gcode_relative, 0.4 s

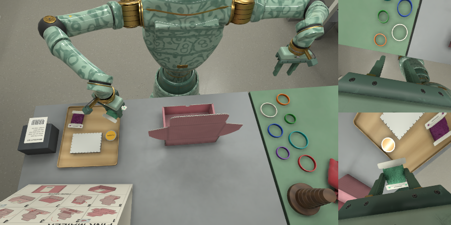R 473 -325 123, 0 0 -100, -54 -84 0, 51. L 358 399 183, 13 1 -99, -1 -100 -1, 51. Base. Camera 883 -135 911, -44 4 -89, 7 100 2

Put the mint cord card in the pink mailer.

T1 G91 G1 X19.7 Y92.7 Z2.6 A0.2 B-0.3 C14.9 S43.6
